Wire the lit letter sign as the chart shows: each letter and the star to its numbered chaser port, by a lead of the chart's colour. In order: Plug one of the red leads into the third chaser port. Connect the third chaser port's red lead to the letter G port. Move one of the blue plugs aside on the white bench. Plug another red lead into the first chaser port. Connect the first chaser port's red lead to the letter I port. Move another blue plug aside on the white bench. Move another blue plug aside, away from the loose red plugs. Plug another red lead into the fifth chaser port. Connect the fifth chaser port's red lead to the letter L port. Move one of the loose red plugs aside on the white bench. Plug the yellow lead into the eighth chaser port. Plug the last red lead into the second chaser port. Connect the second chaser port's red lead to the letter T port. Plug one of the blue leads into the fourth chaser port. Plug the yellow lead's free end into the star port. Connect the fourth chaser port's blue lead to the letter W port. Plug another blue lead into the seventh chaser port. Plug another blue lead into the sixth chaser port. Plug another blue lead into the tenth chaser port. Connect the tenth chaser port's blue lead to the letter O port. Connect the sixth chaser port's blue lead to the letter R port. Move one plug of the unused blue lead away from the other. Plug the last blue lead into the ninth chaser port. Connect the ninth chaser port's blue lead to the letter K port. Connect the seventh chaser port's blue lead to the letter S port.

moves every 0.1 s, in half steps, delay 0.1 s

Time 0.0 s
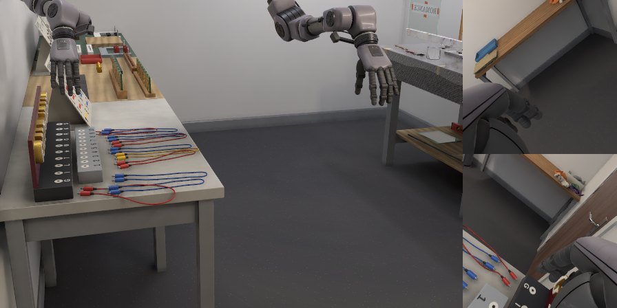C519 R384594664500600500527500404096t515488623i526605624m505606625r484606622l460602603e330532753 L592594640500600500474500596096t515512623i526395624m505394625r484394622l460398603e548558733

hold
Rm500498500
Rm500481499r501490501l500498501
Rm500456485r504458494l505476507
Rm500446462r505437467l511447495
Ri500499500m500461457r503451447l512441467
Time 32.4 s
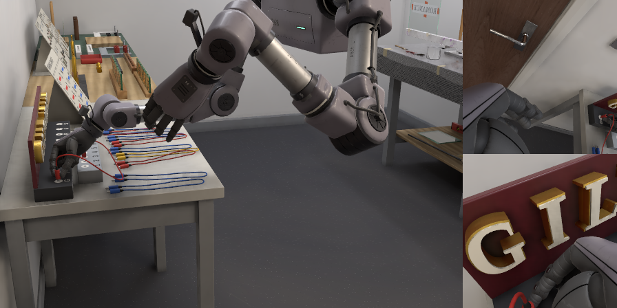C519 R381643619485572432412521542000t512536624i521557626m505544565r488542557l473539553e490602665 L471567520491546588576445536096t515512623i526395624m505394625r484394622l460398603e559578513

R504512500t502512496i499489496l500501499
Rt502514495i499488495m500501499l500500499
Rt503515495i499487495m500500499l500500499
Rt504516494i499485494
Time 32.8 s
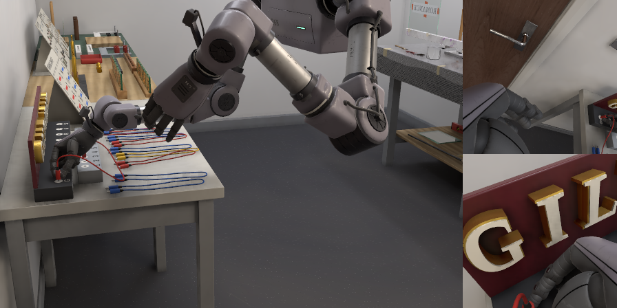C519 R382644620484571432412521542000t511537624i521556625m505545564r488542556l472540551e490603665 L471567520491546588576445536096t515512623i526395624m505394625r484394622l460398603e559578513

Rr500501499
hold
Rt503512496i499489496
R502504499t501504499i500496499r500499501
R502502499t500499500i500501500
R502498499
R499490498i500501500
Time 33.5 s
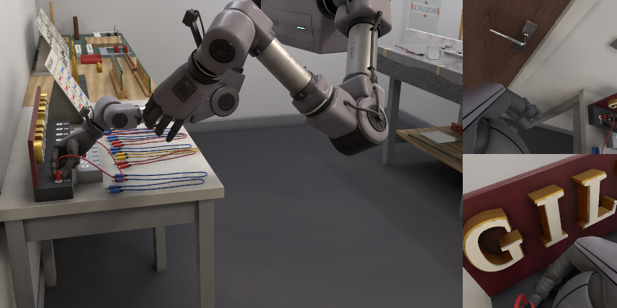C519 R382644620485572432412521542001t511535624i521557626m505545563r488542557l472540551e490603665 L471567520491546588576445536096t515512623i526395624m505394625r484394622l460398603e559578513

R499476496501500497500t500499500
R500466494502500495500t500497500i500502500
R500476494i500503499
hold
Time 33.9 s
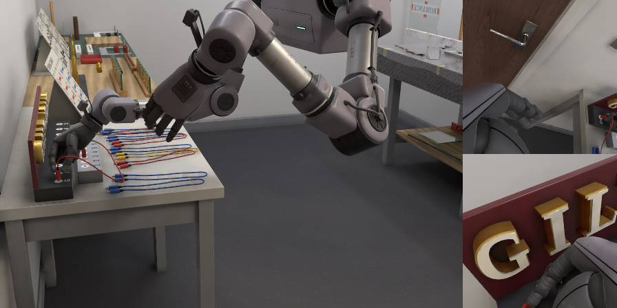C519 R382640619486573433412522542003t511534624i521559626m505545563r488542557l472540551e489602664 L471567520491546588576445536096t515512623i526395624m505394625r484394622l460398603e559578513

R500500500t502499500i500501500m500499505r500499504l500499504
Rt503500500m500498507r500499505l501498505
Rm500499507r500499505l501498506
Rt502500500m500500506r500499505l500499504
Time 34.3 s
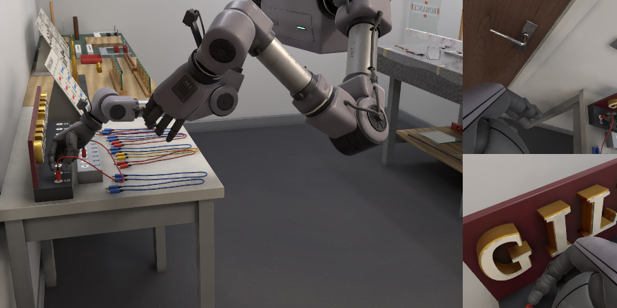C519 R382639619486573433412523542005t513532624i522561626m505543569r488541561l473538555e489602664 L471567520491546588576445536096t515512623i526395624m505394625r484394622l460398603e559578513

Rt502503500i500497500m500501505r500499505l500500503
R500498500i500496499m500500503
Rt502513496i499486495m500500499r500500499l500500499
Rt500501500i500498500m500500501r500500501l500500501
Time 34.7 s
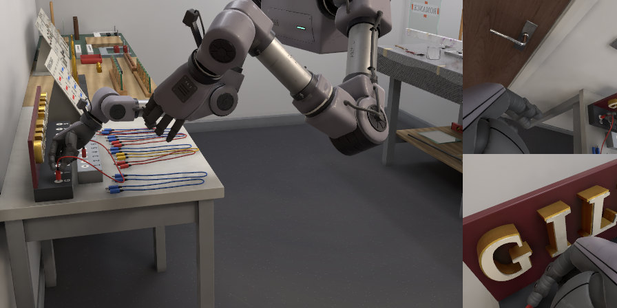C519 R382639619486573433412523542000t515535624i521557625m505543574r489540566l473538559e489602664 L471567520491546588576445536096t515512623i526395624m505394625r484394622l460398603e559578513

R500504500t500502500i500498500m500501500r500500501l500500501
R500510500t501514495i499487494m500500498r500500498l500500499
R503514501t503525489i498477487
R507518502502500499500t502523491i498480490m500500497r500500497l500500497
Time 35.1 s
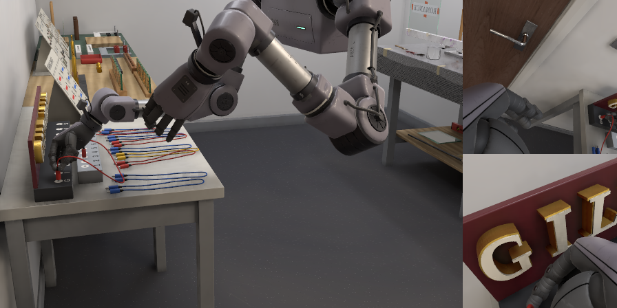C519 R381639619486573433412522542000t515538623i521553624m505544573r489540565l473538558e489602664 L471567520491546588576445536096t515512623i526395624m505394625r484394622l460398603e559578513

R510524503t503520492i499483491m500500497r500500497
R512528504t504519492i499484492m500500497r500500497l500500498
R512530504t503517494i499486494m500500497r500500497l500500498
R512534504t502516494i499488495m500500497r500500497l500500498
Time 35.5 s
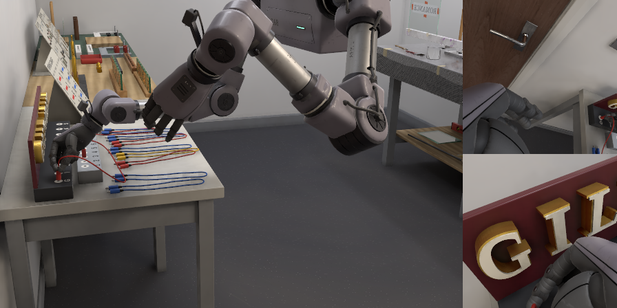C519 R382640619485572433412521542000t515538623i521551623m505544569r489540561l473538556e490602664 L471567520491546588576445536096t515512623i526395624m505394625r484394622l460398603e559578513

R512534504t502515495i499489495m500500497l500501498
Rt502513496i499490496m500500497r500501497l500501498
R512528504t502512496i500492497m500500497l500501498
Rt501511497i499494498m500501498l500501498
R514528503t501510497i499495498m500501498r500502499
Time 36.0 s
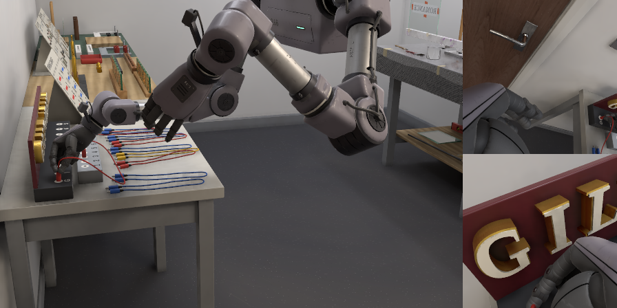C519 R381641619485572432412521542000t515537624i521551623m505544564r488541557l473539553e490602664 L471567520491546588576445536096t515512623i526395624m505394625r484394622l460398603e559578513

Rt501509497i500496498l500501499
R513526506t501508498i500497499
R514524508t501507498
R514522508t501510497i500494498
hold
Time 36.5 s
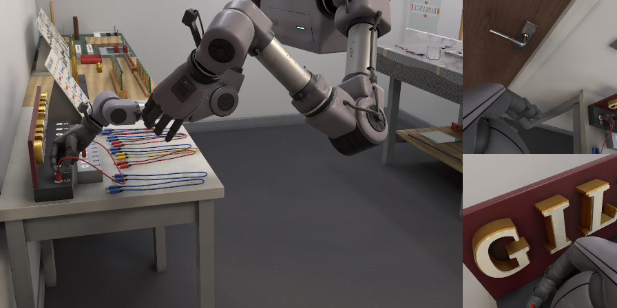C519 R382641619485572432412521542000t516537624i521552624m505545562r488543556l472540551e490602664 L471567520491546588576445536096t515512623i526395624m505394625r484394622l460398603e559578513

R514522503t500509497i499495498
R515522501t500508498
R513522500i500496499
R508524499t501507498
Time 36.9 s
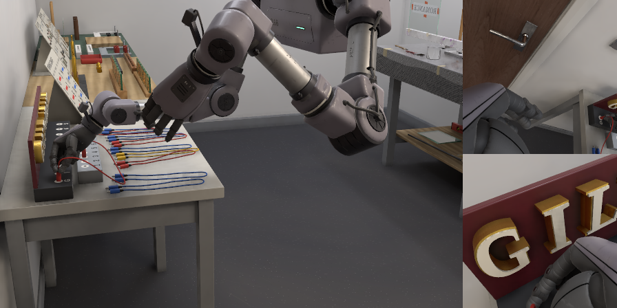C519 R382641619485572433412521542000t515537624i521552624m505545562r488543556l472540551e490602664 L471567520491546588576445536096t515512623i526395624m505394625r484394622l460398603e558578513

R505524502
R507522508t501506498i500498499m500500501
R512522510t500505499i500499500m500500502r500499502l500500501
R516522509t500504499i500501500m500499503r500499503l500499502
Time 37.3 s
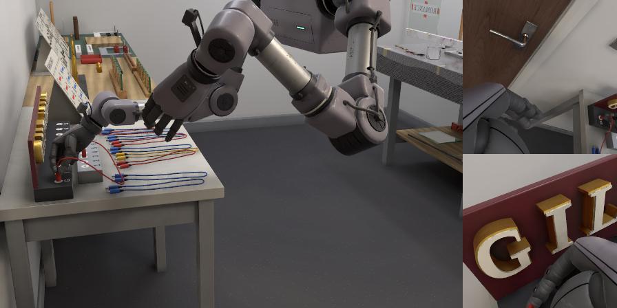C519 R381641619485572433412522542000t516536624i521551624m505545563r488543556l472540551e490602664 L471567520491546588576445536096t515512623i526395624m505394625r484394622l460398603e559578513

R515522505t500505499i500499500m500499503r500499503l500499502
R513522501t499504499i500499500l500499502
Rt499505499m500500502
Rt499504499
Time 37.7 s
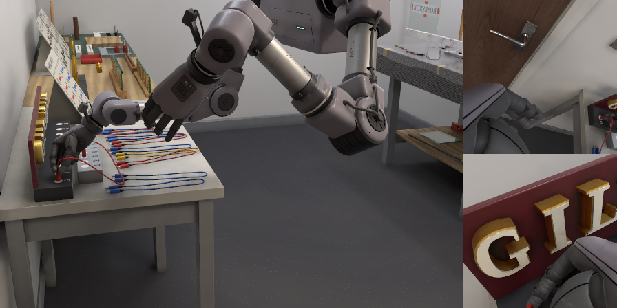C519 R381641619485572433412521542000t516536624i521553624m505544566r488542559l473539553e490602664 L471567520491546588576445536096t515512623i526395624m505394625r484394622l460398603e559578513

R512522504t499503499i500501500r500499501l500500501
Rm500500502r500499502
R510520505t500502499m500500501
R507510502t500501500r500501500
R503498501t500500501m500500499r500501498l500500499
R504490511504496500500t500499500
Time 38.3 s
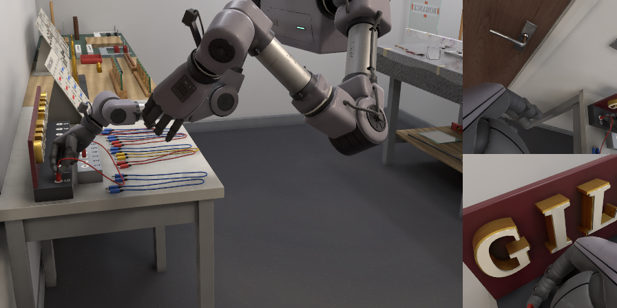C519 R382641619486573433412522542000t516536624i521553624m505544568r488541561l473539555e490602664 L471567520491546588576445536096t515512623i526395624m505394625r484394622l460398603e559578513

R506484521509490507500i500501500r500500499
R505482524514482514500t500498500
R504480516518476521500t500496500i501504500m500500502r500499502l500499502
R502478510525468527500t500493500i501508501m500500504r500499504l500499504
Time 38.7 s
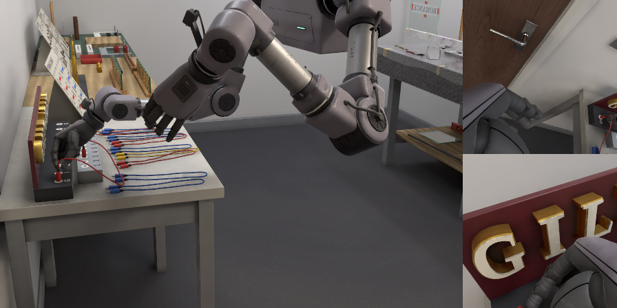C519 R382639622487575436410517539000t516535624i521554625m505544568r488542559l473539554e491603667 L471567520491546588576445536096t515512623i526395624m505394625r484394622l460398603e558578513

R502478506531464531500t499495500i501508501m500500505r500499505l500499504
R501480508532460535500m500500504r500499504l500500503
R500480513532460535500r500500503l500500502
R502484529531460533500i500501500
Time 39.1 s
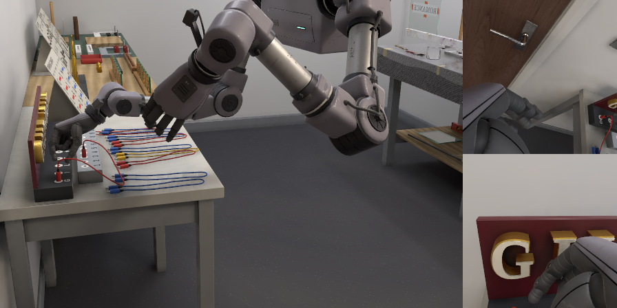C519 R383634624483585450402489513009t515529624i522563625m505544573r489540564l473538558e493604670 L471567520491546588576445536096t515512623i526395624m505394625r484394622l460398603e558578513

R504486545531460533500r500500501
R503488565531460533500
R504492575529464532500
R504494586528464530500m500500501
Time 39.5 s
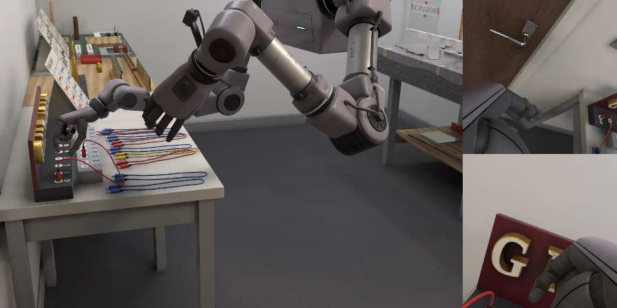C519 R383631634475590464408466480010t515529624i522564626m505544574r489540566l473538559e494605681 L471567520491546588576445536096t515512623i526395624m505394625r484394622l460398603e558578513

R506496592527466528500
R505496596525468527500
R505500594522470524500
R505500588520474520500
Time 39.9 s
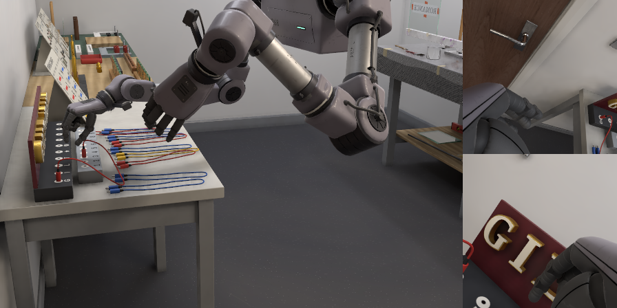C519 R384630653463589475425455451010t515529624i522564626m505544574r489540566l473538559e496601704 L471567520491546588576445536096t515512623i526395624m505394625r484394622l460398603e559578513

R504500580518478519500
R504500569514480516500
R502500559513484512500
R500500536507490508500
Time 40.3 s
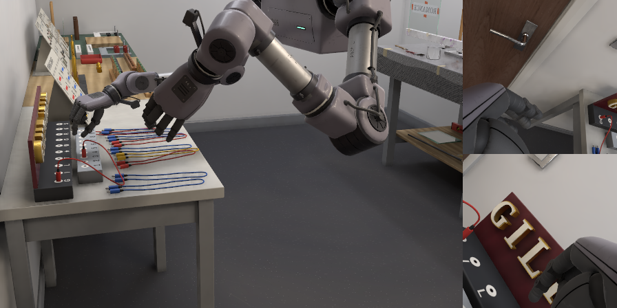C519 R384630670454586479442453433010t515529624i522564626m505544575r489540566l473538559e495590725 L471567520491546588576445536096t515512623i526395624m505394625r484394622l460398603e559578513

hold
hold
hold
B499499500
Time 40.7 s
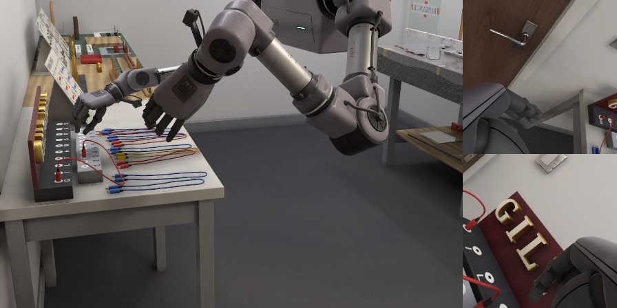C519 R384630675452585480447453429010t515529624i522564626m505544575r489540566l473538559e494586730 L471567520491546588576445536096t515512623i526395624m505394625r484394622l460398603e559578513

B492495500
B479487501
B467480501
B463477501
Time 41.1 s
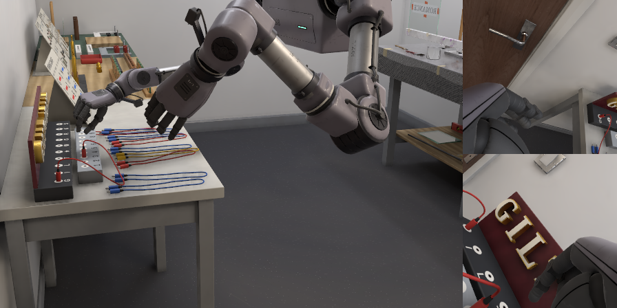C519 R386629677452585480447453430010t515529624i522564626m505544575r489540566l473538559e496586733 L473566523491546588576445536096t515512623i526395624m505394625r484394622l460398603e561578517

B469481500
B482489500
hold
hold
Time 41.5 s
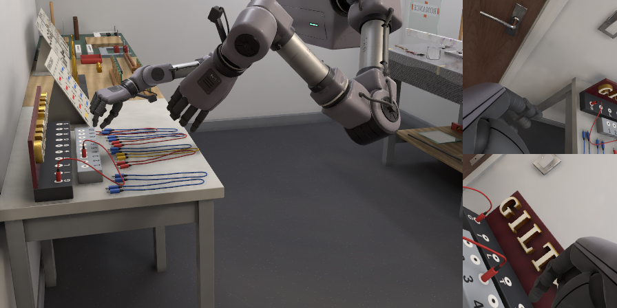C519 R394630691452585480447454429010t515529624i522564626m505544575r489540566l473538559e504586746 L482567537491546589575445536096t515512623i526395624m505394625r484394622l460398603e569578530

hold
hold
hold
hold
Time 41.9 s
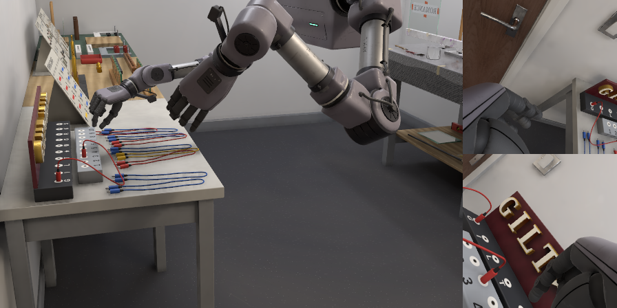C519 R394630690452585480447453429010t515529624i522564626m505544575r489540566l473538559e504586746 L481567536491546588576445536096t515512623i526395624m505394625r484394622l460398603e568578529

R502502523504494505500
R503504548510488511500
R504504563514484514500
R503504561514482514500
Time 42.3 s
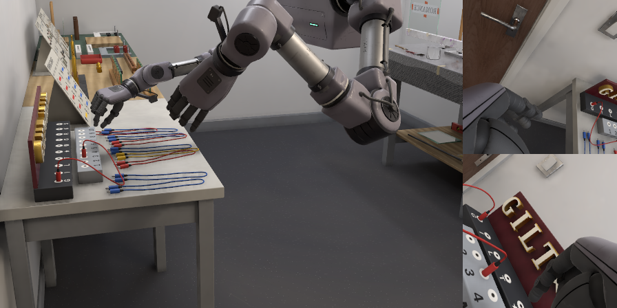C519 R394630693451585480450454427010t515529624i522564626m505544575r489540566l473538559e503582750 L481567536491546588576445536096t515512623i526395624m505394625r484394622l460398603e568578529

R504506558513484512500
R504508556513484512500
R504510556513484512500
R502510557511482513500
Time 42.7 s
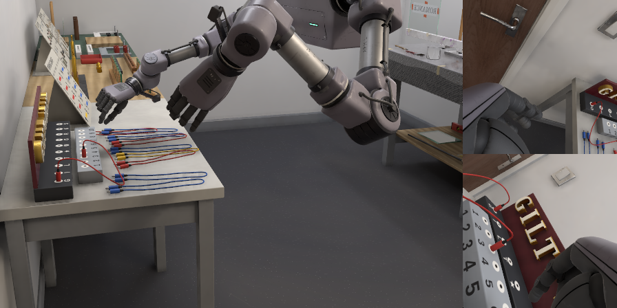C519 R395632707443581483465458416010t515529624i522564626m505544575r489540566l473538559e498567760 L481567536491546588576445536096t515512623i526395624m505394625r484394622l460398603e568578529

R503518567514480516500
R504526575518476519500
R505536573518476519500
R505542560515478518500
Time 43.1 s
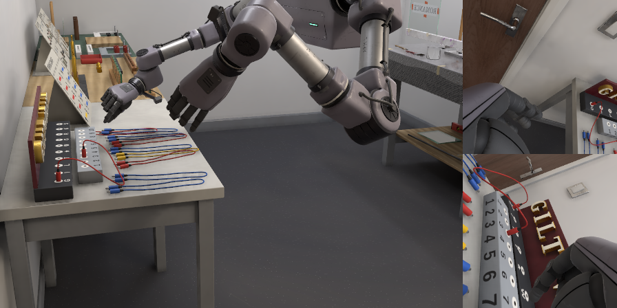C519 R395635721437575483482464408010t515529624i522564626m505544575r489540566l473538559e495563762 L481567536491546588576445536096t515512623i526395624m505394625r484394622l460398603e568578529

R505548543514484514500
R504548528510488511500
R502544516509490507500
R501534508506494504500
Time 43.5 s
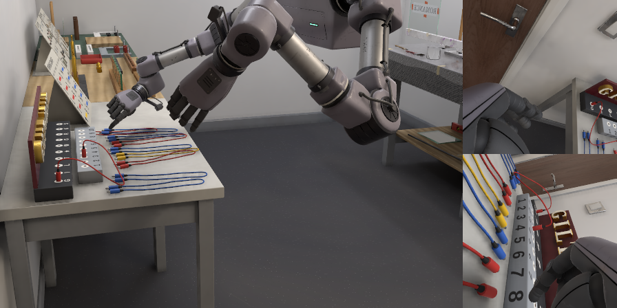C519 R396644731431570481498472404010t515529624i522564626m505544575r489540566l473538559e493570756 L481567536491546588576445536096t515512623i526395624m505394625r484394622l460398603e568578529

R501522502
hold
hold
hold
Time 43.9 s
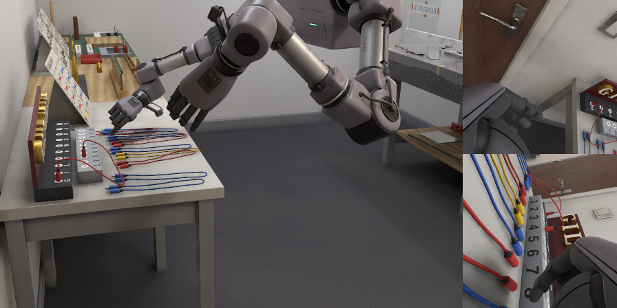C519 R396649732430569481501474403010t515529624i522564626m505544575r489540566l473538559e491573752 L481567536491546588576445536096t515512623i526395624m505394625r484394622l460398603e568578529

R501510502
R501522504
R503528503501502502500
R501528502
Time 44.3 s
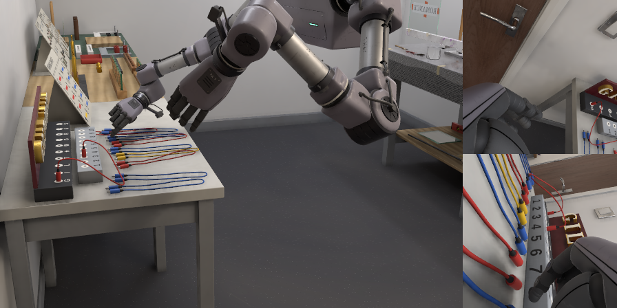C519 R396651732430569481501474403010t515529624i522564626m505544575r489540566l473538559e490574750 L481567536491546588576445536096t515512623i526395624m505394625r484394622l460398603e568578529

R501524502
R500518500
R502512499
hold
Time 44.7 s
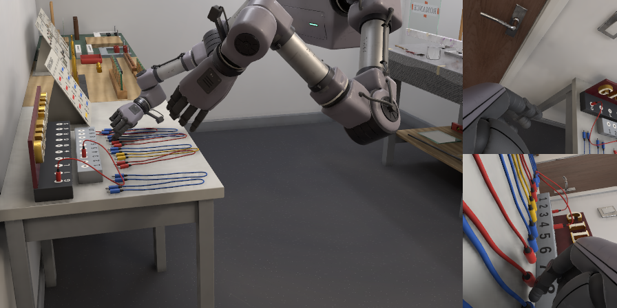C519 R396655733429568482500475403008t513531624i522564626m505544575r489540566l473538559e487577746 L481567536491546588576445536096t515512623i526395624m505394625r484394622l460398603e568578529

Rt504496501
R501506497
Rt504498501i500499500
Rt504502501i500495500
Rt503502501
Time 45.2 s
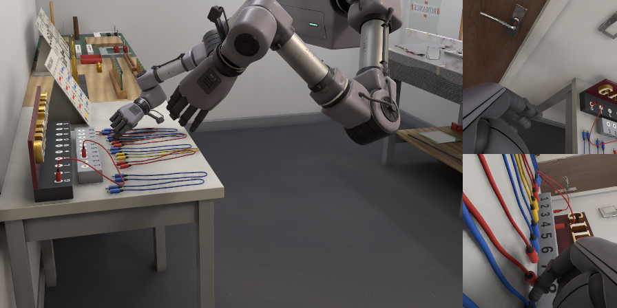C519 R396656733429568483500475403007t512532623i522564626m505544575r489540566l473538559e488577746 L481567536491546588576445536096t515512623i526395624m505394625r484394622l460398603e568578529

Rt503502501i499495500
Rt503503501i499494500
Rt503504501i499494500
Rt503505500i499492499
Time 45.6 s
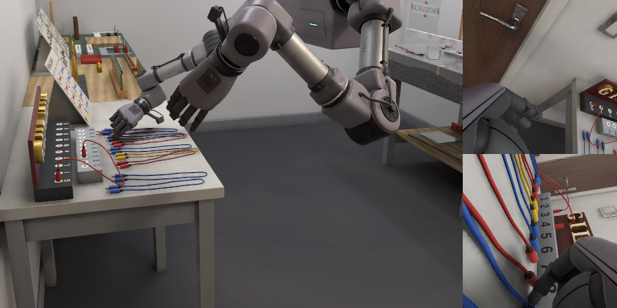C519 R396656733429568482500475403004t512533624i522560626m505544575r489540566l473538559e487577746 L481567536491546588576445536096t515512623i526395624m505394625r484394622l460398603e568578529

Rt503502500i499494499
Rt503506498i499491497m500500499r500500499
R502500499t504511497i499488495m500500497r500500497l500500498
R502490499t504513496i499485494
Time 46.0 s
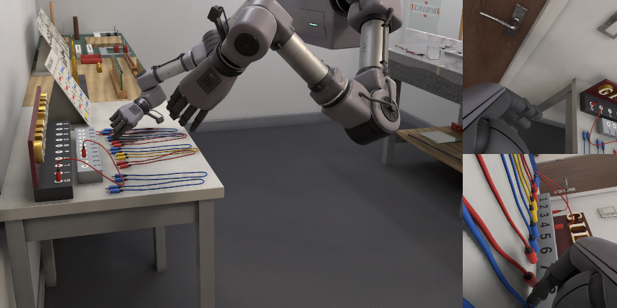C519 R396655733429568482500474403001t512535625i521558627m505544574r489540566l473538559e487577746 L481567536491546588576445536096t515512623i526395624m505394625r484394622l460398603e568578529

R501474502t503513496m500500497r500500497l500500497
R498464501t502510497i499491497m500500497r500500497
R500474500t502506498i499494498m500500497r500500497l500500498
Rm500500497r500501497l500500498
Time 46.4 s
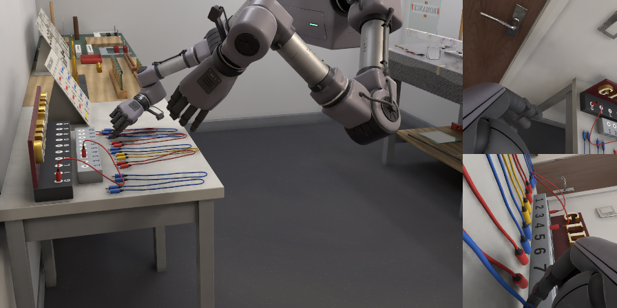C519 R396651733429568482500475403000t512536625i521556626m505544570r489540562l473538556e490574751 L481567536491546588576445536096t515512623i526395624m505394625r484394622l460398603e568578529

Rm500500497l500501498
Rr500501499
hold
hold
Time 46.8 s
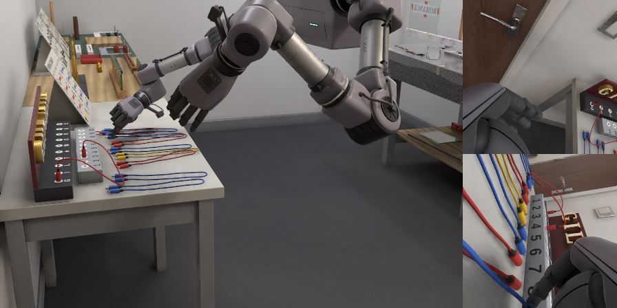C519 R396650733429568482500475403000t513535624i521557626m505544567r488541559l473539554e491573752 L481567536491546588576445536096t515512623i526395624m505394625r484394622l460398603e568578529

R503492490500494500500
R505482479500490500500i500494498m500500501r500500501
R508480469500486500500t501506499l500500501
R514484463500482500500
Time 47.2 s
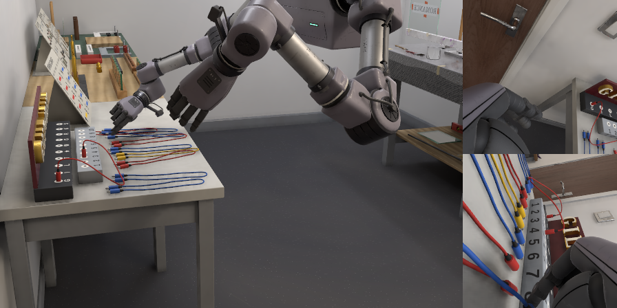C519 R397648731430568480503475403000t513535624i521557626m505544566r488541559l473539554e492573753 L481567536491546588576445536096t515512623i526395624m505394625r484394622l460398603e568578529

R521496465500480500500m500500501r500500501
R528508471500482500500
R533520486499486498500
R539526501499488498500
